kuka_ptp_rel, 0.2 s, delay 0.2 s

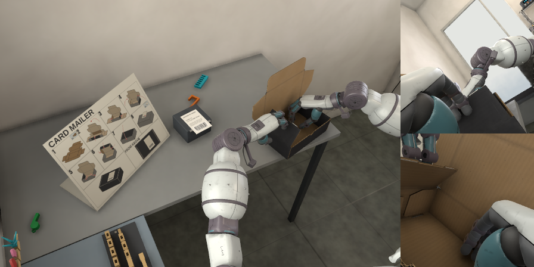R joints 81 34 -47 97 59 -55 10, 833 -35 28, 10 28 -96, 78 58 25, 24, tips 21 36 153, 30 80 154, 6 80 154. L joints 74 46 -36 95 121 -53 -63, 767 132 109, 20 -62 -76, -15 74 -65, 53, tips 22 -21 153, 30 -93 155, 5 -95 154. Torso joints 362. Base. Camera 91 745 1081, 61 -27 -75, -41 -91 0

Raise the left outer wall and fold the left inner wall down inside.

R: PTP_REL {A1 0.01, A2 -0.02, A3 -0.01, A4 -0.05, A5 0.01, A6 0.00, A7 -0.02}
R: GRIP(34.3)
R: SET_middle({middle_x 0.1, middle_y -0.7, middle_z 0.9})
L: PTP_REL {A1 5.80, A2 -1.31, A3 -5.58, A4 -0.71, A5 -7.57, A6 -4.94, A7 6.63}
L: GRIP(52.4)
L: SET_thumb({thumb_x -0.1, thumb_y -0.9, thumb_z 0.0})
L: SET_middle({middle_x -0.4, middle_y 1.1, middle_z 0.1})
